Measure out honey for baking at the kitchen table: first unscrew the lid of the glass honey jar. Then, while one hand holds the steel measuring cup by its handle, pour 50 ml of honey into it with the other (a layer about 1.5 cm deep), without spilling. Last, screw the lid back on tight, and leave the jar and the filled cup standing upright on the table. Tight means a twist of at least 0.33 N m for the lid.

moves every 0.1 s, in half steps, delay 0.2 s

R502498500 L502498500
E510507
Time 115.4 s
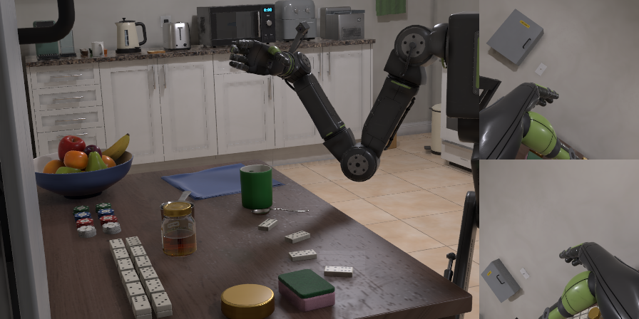C513 R516529635501499400407464500096t515488623i521606624m504606625r487607622l472604602e577601666 L611548520414500550546542578096t515512623i521394624m504394625r487393622l472396602e732565543

E535525
E565547
E587562
E588563
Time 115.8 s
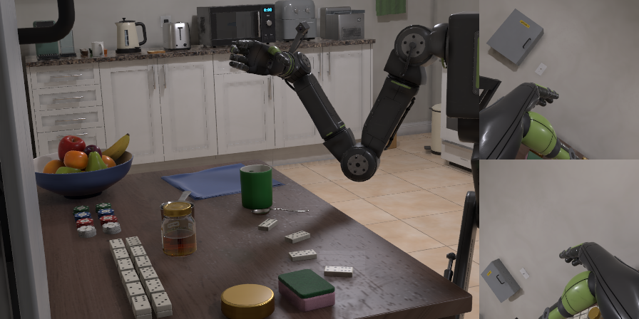C513 R516529634501499400407464500096t515488623i521606624m504606625r487607622l472604602e577601666 L610548519414500550546542578096t515512623i521394624m504394625r487393622l472396602e732565543

E566548
hold
hold
hold
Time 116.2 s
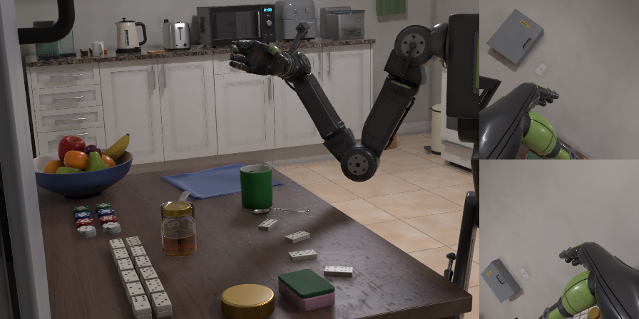C513 R516529634501499400407464500096t515488623i521606624m504606625r487607622l472604602e577601666 L610548519414500550546542578096t515512623i521394624m504394625r487393622l472396602e732565543

hold
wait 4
Ri501500500r500489501l500498501
Ri502500500m501500500r500458494l502476507
Rm502500500r502436467l506446496
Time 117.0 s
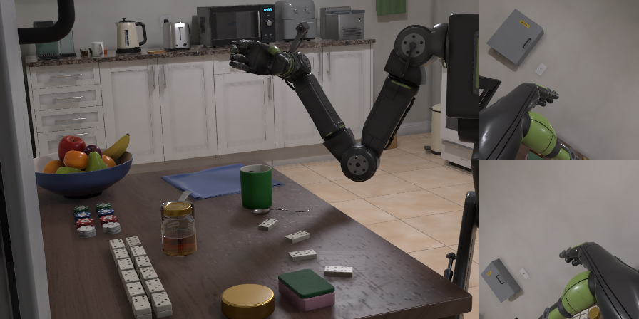C513 R516529634501499400407464500096t515488623i521606624m504606625r487606622l472604602e577601666 L610548519414500550546542578096t515512623i521394624m504394625r487393622l472396602e732565543

Rm502500500r503448447l507438468
Ri501500500r502477454l504461454
Rr501496475l502488462
Rr500500493
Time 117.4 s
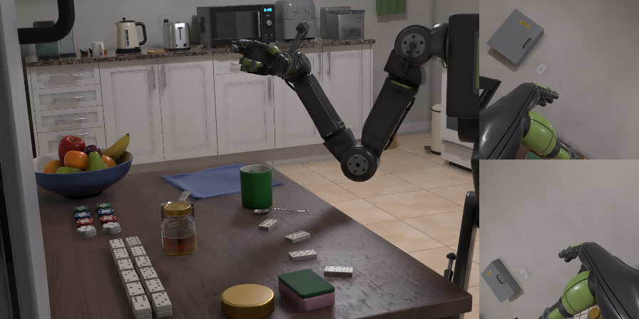C513 R516529634501499400407464500096t515488623i523606624m506606625r490540581l478542588e577601666 L610548519414500550546542578096t515512623i521394624m504394625r487393622l472396602e732565543

Rr500500498
Rr500500498l500500498
R496500494
R488502482503498497500
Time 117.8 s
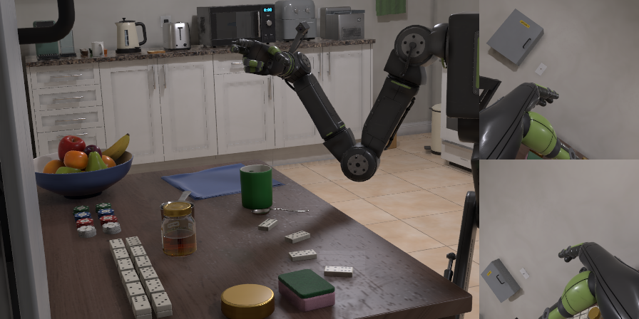C513 R516529634501499400407464500096t515488623i524605624m506606625r490540567l479539561e577601666 L610548519414500550546542578096t515512623i521394624m504394625r487393622l472396602e732565543

R482504468509496495500
R476508456511496494500e477488492
R469512442515496496500e474486484
R464516429519496496500e469484486
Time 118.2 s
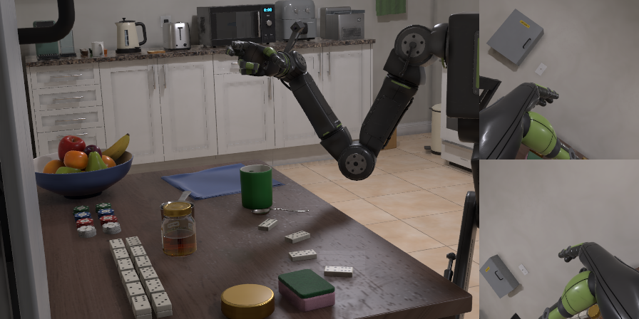C513 R512530629503503400406467496096t515488623i524605624m506606625r490540566l478539560e575600666 L611548519414500550546542578096t515512623i521394624m504394625r487393622l472396602e732565543

R461522419525498494500e465482489
R463528411529498493500e464478488
R465532408533498495500e462474487
R465540406538500499500e462472487
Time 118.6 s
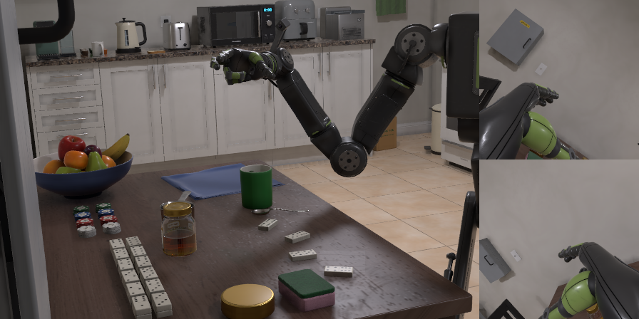C513 R504535613506518402405472489096t515488623i524605624m506606625r490540566l478539560e569597663 L610548519414500550546542578096t515512623i521394624m504394625r487393622l472396602e732565543

R467546407543504502500e460470487
R469550412546506505500
R469554423547508508500
R468558435550510511500
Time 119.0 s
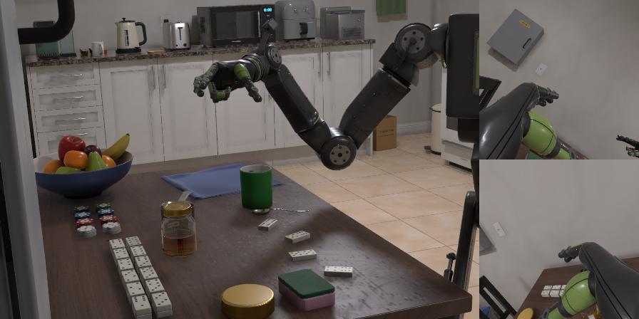C513 R496546593507546411404478481096t515488623i524605624m506606625r490540566l478539560e560591660 L610549519414500550546542578096t515512623i521394624m504394625r487393622l472396602e732565543

R468560449551512514500e465464495
R468556464549512518500e468464499
R466550478548512519500e472466499
R465544491546514520500e475468498
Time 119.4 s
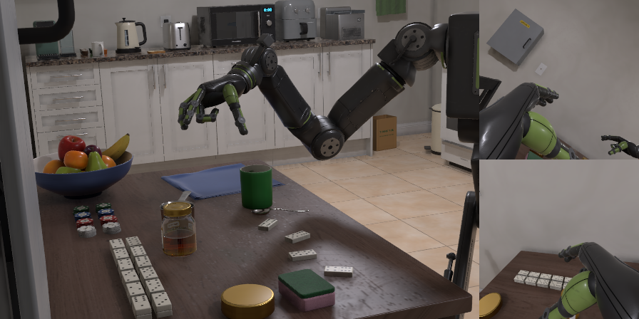C513 R488560580497575434405477479096t515488623i524605624m506606625r490540566l478539560e552583658 L610548519414500550546542578096t515512623i521394624m504394625r487393622l472396602e732565543

R465538500541514521500e478472499
R467532505535512520500e482476501
R471522511531510518500e487478501
R476516514526508516500e488482501
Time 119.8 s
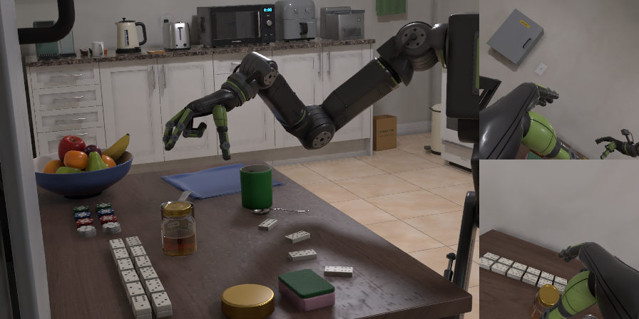C513 R480570579480590462407471479096t515488623i524605624m506606625r490540566l478539560e547576658 L610548519414500550546542578096t515512623i521394624m504394625r487393622l472396602e732565543

R482510512518506513500e491488500
R490506509512504508500e496492500
R496498505506502505500
hold
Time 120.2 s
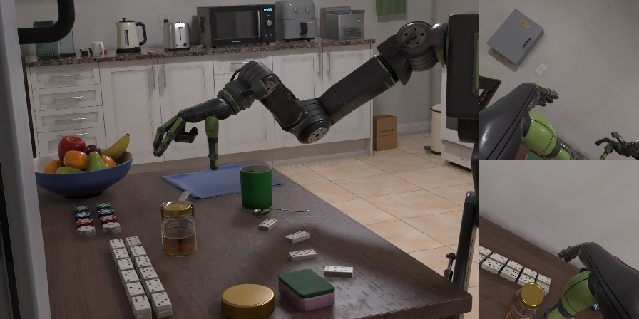C513 R474575582469593480409465479096t515488623i524605624m506606625r490540566l478539560e544572659 L610548519414500550546542578096t515512623i521394624m504394625r487393622l472396602e732565543

hold
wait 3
R505496502
R506494501
hold
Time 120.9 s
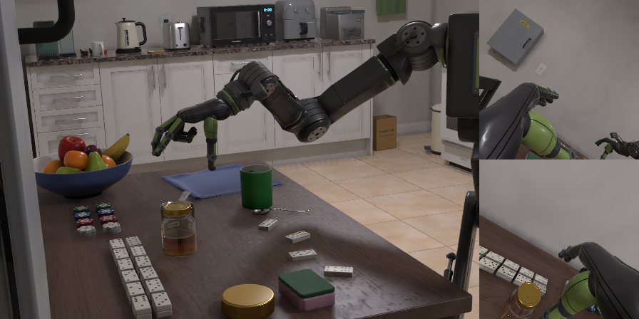C513 R474575583467593482409464479096t515488623i524605624m506606625r490540566l478539560e544572659 L610548519414500550546542578096t515512623i521394624m504394625r487393622l472396602e732565543

hold
hold
R500502500502500496500t500508501i500492501m500492500 L486516516502498496500
R496510498503500493500t500512501m500488500 L469536530506498492500
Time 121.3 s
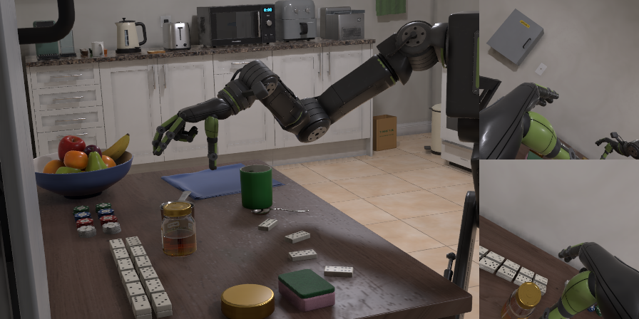C513 R474574583467593482409464479096t515488623i524605624m506606625r490540566l478539560e544572659 L610548519414500550546542578096t515512623i521394624m504394625r487393622l472396602e732565543

R493516497507500490500t500508501i500493501m500489500 L453552542508496486500
R493518497508500488500t500505500i500495500m500495500 L446560548509494484500
R493520497508500486500t500505501i500497500m500498500 L442564551510496483500
R491522496509500484500t500517501i500492501m500493500r500501498l501500498 L442564551510496483500
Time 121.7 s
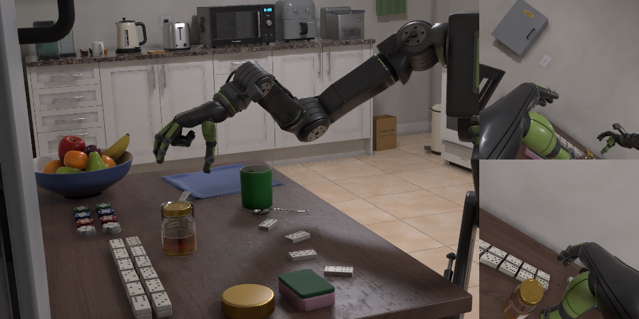C513 R473577582473595485407470477083t515498624i524597626m506595625r490540566l478539560e543571657 L602557526413504548547535581096t515512623i521394624m504394625r487393622l472396602e728569544

R492522494509500484500t500506500i500498500m500497500r500501500l501500499 L442562551509494484500
R492522494509500484500t500514500i500493501m500492500r500501498l501500498 L444564552509494484500
R491520496508500486500t500491499i500502499m500503500r500500501l500500501 L445564550510494483500
R493520497508500486500 L446566548509496484500
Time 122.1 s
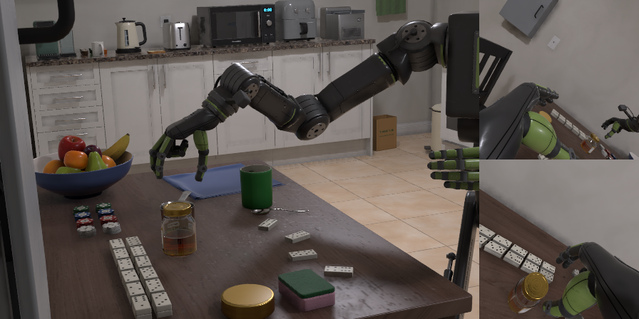C513 R471583581485598492404483476067t515509625i524591626m506590625r490541565l479539559e542568651 L589572537412511546547523585096t515512623i521394624m504394625r487393622l472396602e719577547

R494518495508500488500i500504499 L452570540508496488500
R495514496505500489500 L463570529504498491500
R495512498504500491500 L477566518
R496510498505500494500 L484556511
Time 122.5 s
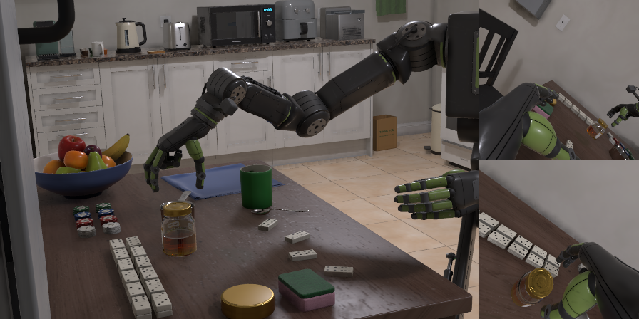C513 R469588580495600497403495475076t515501624i524593625m506593625r490540566l479539560e542565645 L578587546412518544547512588096t515512623i521394624m504394625r487393622l472396602e708585553

R501504498 L493532506
R502498501501500498500
hold
hold
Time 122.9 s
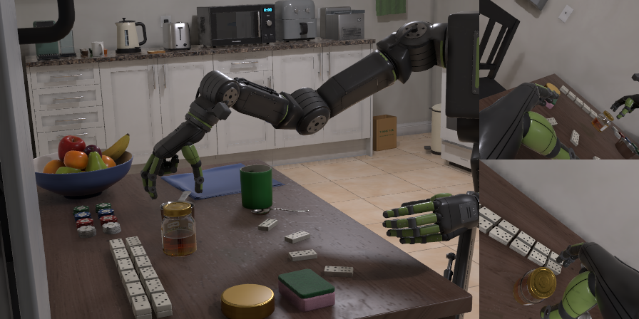C513 R468590579500600500403500475077t515501624i524593625m506593625r490541566l479539560e542563641 L574597549412519545547511588096t515512623i521394624m504394625r487393622l472396602e703591559

hold
hold
L504496500
L504494500
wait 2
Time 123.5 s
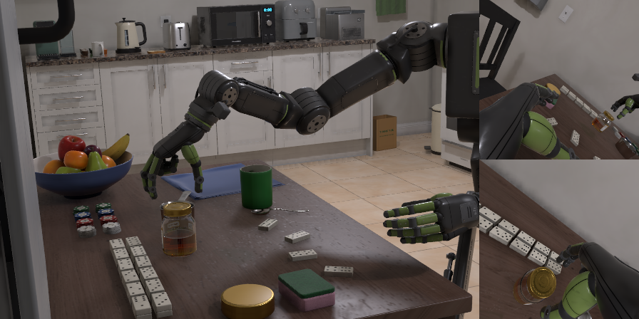C513 R468590580500600500403500475077t515500624i524593625m506593625r490541566l479539560e542563641 L575597548412519544547511588096t515512623i521394624m504394625r487393622l472396602e703591559

hold
R495514498t500504500i500498500m500499500
R487532494t500510501i500495501m500496500r500500498l500500498
R490540493t500505500i500497500m500498500r500499500l501500500
R497540497t500498500i500501500r500500501
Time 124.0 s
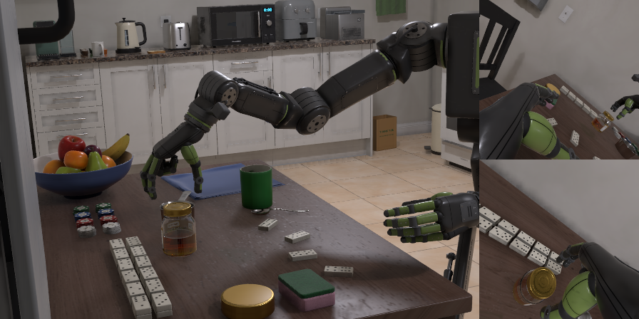C513 R467592579500600500403500475077t515501624i524593625m506593625r490541566l479539560e542563640 L575597549412519544547511588096t515512623i521394624m504394625r487393622l472396602e703590559

R500538500i500502500m500501500l500500501
R502530501t501497500
R502514501
R504502502
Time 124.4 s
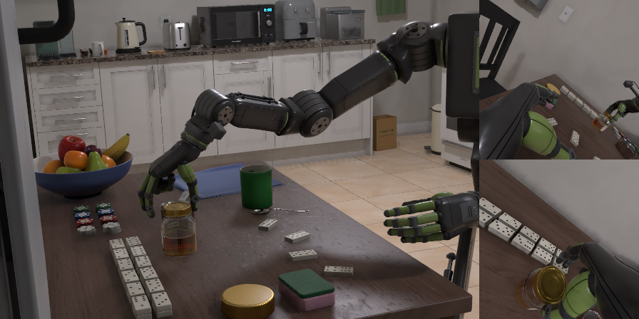C513 R466601578501600500403501475073t515503624i524591626m506591625r490540566l479539560e543564639 L575597548412519544547511588096t515512623i521394624m504394625r487393622l472396602e703590559

hold
Rt500501500
R502496501t500505500i500497500m500495500
hold
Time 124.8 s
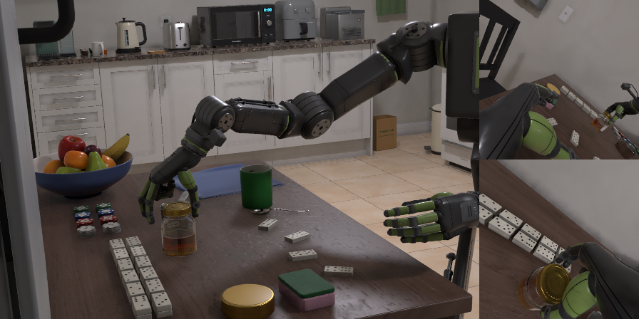C513 R466603578500600500403500475075t515501624i524591626m506591625r490540566l478539560e543565639 L575597549412519544547511588096t515512623i521394624m504394625r487393622l472396602e703590559

Rt501500500i500497500m500495500
Rt500499500i500497500m500495500
Ri500497500m500495500
Ri500497500m500495500
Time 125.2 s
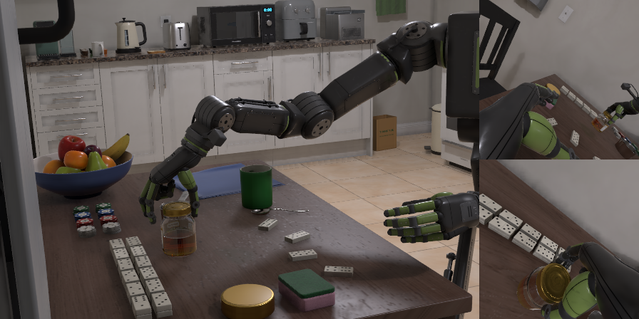C513 R466603578500600500403500475070t515502624i524588626m506585625r490540566l478539560e543565639 L575597549412519544547511588096t515512623i521394624m504394625r487393622l472396602e703590559

Ri500496500m500495500
Rm500495500
Ri500496500m500495500
Ri500496500m500495500
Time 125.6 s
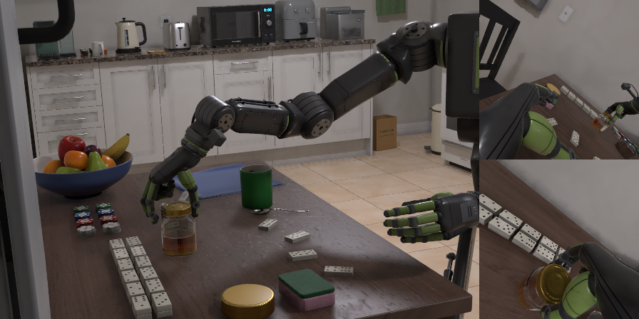C513 R466603578500600500403500475065t515501624i524584626m506580625r490540566l478539560e543565639 L575597548412519544547511588096t515512623i521394624m504394625r487393622l472396602e703590559

Ri500496500m500495500
Ri500495500m500495500
Ri500495500m500495500
Ri500494500m500495500
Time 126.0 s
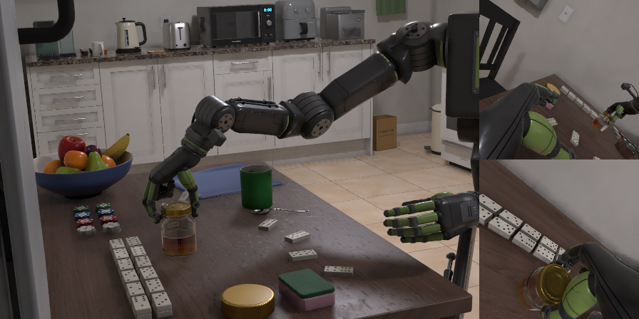C513 R466603578500600500403500475060t515502624i523579626m506574625r490540566l478539560e543565639 L575597549412519544547511588096t515512623i521394624m504394625r487393622l472396602e703590559

Ri500494500m500495500
Ri500494500m500495500
Rt500502500i500498499m500499499
Rt501520500i499491498m500492497r500500498l501500499
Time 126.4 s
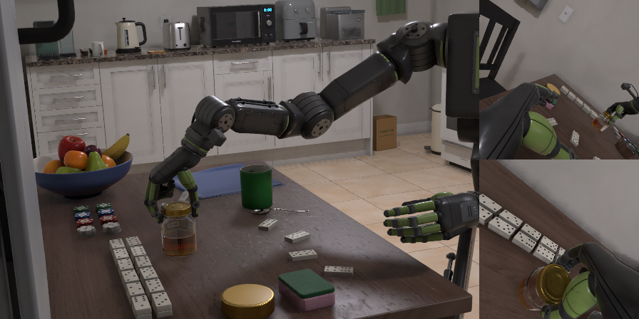C513 R466603578500600500403500475054t515501624i524573626m506568626r490540566l478539560e543565639 L575597549412519544547511588096t515512623i521394624m504394625r487393622l472396602e703590559

Rt502539495i498484495m500485493r500500497l501500497
Rt504551489i498477493m499479490
Rr500500497
Rt506548487i497474492m500476490r500500497l501500497
Ri496473491m501478491
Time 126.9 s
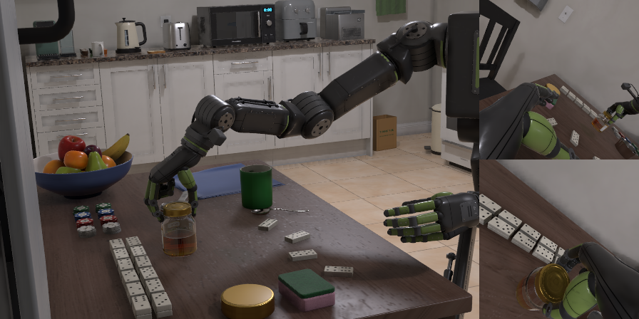C513 R466603579500600500403500475046t513507624i524571625m505566624r490540564l479539557e543565639 L575597549412519544547511588096t515512623i521394624m504394625r487393622l472396602e703590559

Rr500500497
Rt507543484i496470489m496481492r500500497l500500498
Rt503519491i498485496m499488497l500500498
Ri498484495m499489497r500501497l500500498
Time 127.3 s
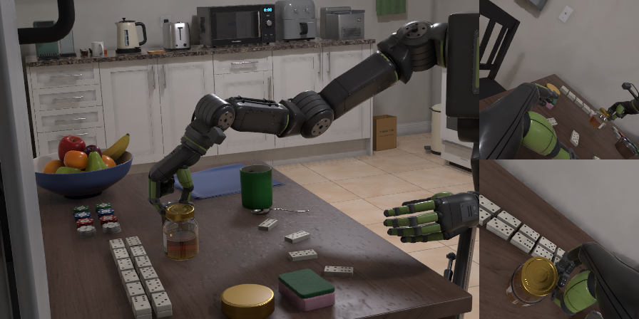C513 R466603579500600500403500475000t517542618i522551620m506546617r490540561l479539555e543565639 L575597549412519544547511588096t515512623i521394624m504394625r487393622l472396602e703590559

Rt503520490i499482493m499490497l500501498
Rt504524488i498481492
Rt504525487i496480492m498489496r499501499l500501499
Ri496480491m498490495r499501499l500501499
